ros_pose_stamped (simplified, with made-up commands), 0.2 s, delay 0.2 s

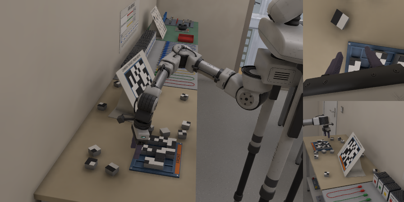R 688 189 87, 15 5 -99, 35 -94 0, 60. Base. Camera 546 1118 818, 9 -88 -47, -99 -14 7
pose: {position: {x: 0.6885, y: 0.1893, z: 0.0871}, orientation: {x: -0.981, y: -0.178, z: -0.080, w: 0.013}}
gripper: {position: 0.0596}
base: {forward: 0.0000, left: 0.0000, turn_left: 0.000}

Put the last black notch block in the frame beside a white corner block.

pose: {position: {x: 0.7896, y: 0.2081, z: 0.0930}, orientation: {x: -0.882, y: -0.470, z: -0.027, w: 0.016}}
